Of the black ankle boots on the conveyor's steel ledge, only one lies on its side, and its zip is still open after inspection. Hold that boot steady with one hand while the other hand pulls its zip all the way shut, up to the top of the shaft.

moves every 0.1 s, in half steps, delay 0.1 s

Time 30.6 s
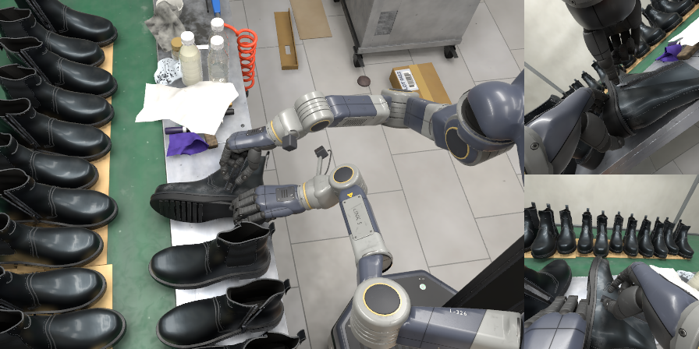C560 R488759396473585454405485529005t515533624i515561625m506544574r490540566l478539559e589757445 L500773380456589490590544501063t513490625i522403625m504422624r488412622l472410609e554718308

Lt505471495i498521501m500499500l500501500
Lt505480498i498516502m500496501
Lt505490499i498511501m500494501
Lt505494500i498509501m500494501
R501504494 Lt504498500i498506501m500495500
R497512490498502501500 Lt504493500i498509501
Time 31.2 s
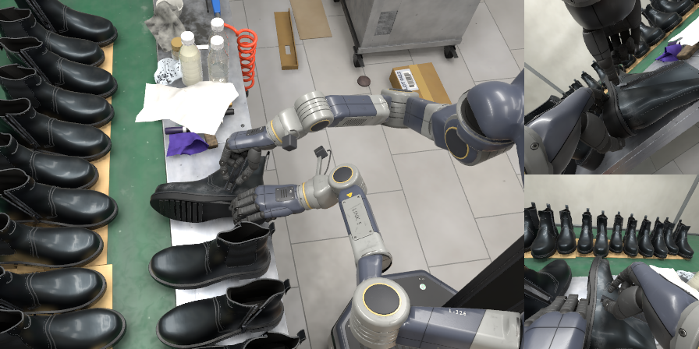C560 R488758396472585454406485529006t515532624i515562625m506544574r490540566l478539559e589757445 L499773380456589490590544501068t514493625i521404625m504416625r488412622l472411609e554718308

R495520486498504501500 Lt504483499i499513502m500501500
R495522486500504500500 Lt504469496i499520501m500506499
R497520490500504500500 Lt505461493i499525501m500509500
R498514494e498504497 Lt505463493m500506499
R499510496e498500501 Lt505465493i499525500m500506500r500505500l500504500
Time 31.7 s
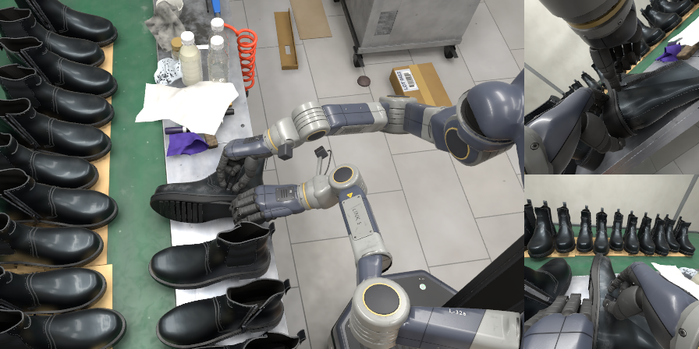C560 R486763394471584454406485532006t515532624i515562625m506544574r490540566l478539559e589760442 L500773380456589490590544500065t515492624i521404625m504419624r488412622l472411609e554718308

Re497498502 Lt504472496i499521501m500502500
Lt504480498i498517501m500499501
R502504496 Lt504486499i498514501m500496501
Rt500504500i501497500 Lt504490500i498512501m500495501
Lt504492500i499510501m500496500
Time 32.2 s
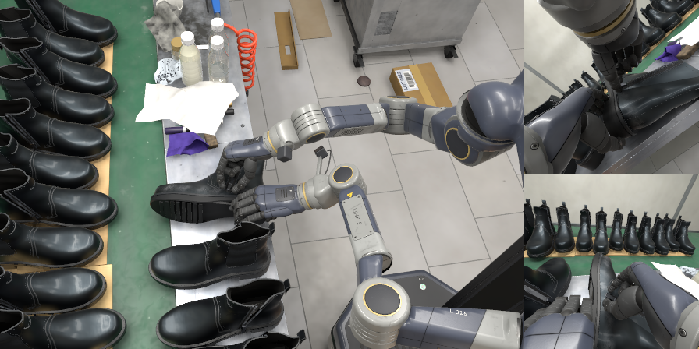C560 R486764393471584454407485532005t515532624i515562625m506544574r490540566l478539559e589760442 L500773380456589490590544501064t515492624i521404625m504422625r488417622l472415609e554718308

Ri500497500 Lt503493500i499509501m500497500
Rt500504500i500497500 Lt503490500i499511501m500499500
Ri500497500 Lt503483499i499514501m500501500
Rt499500500i500496500 Lt504478498i499517501m500503499
Rt499498500i500496500 Lt504477498
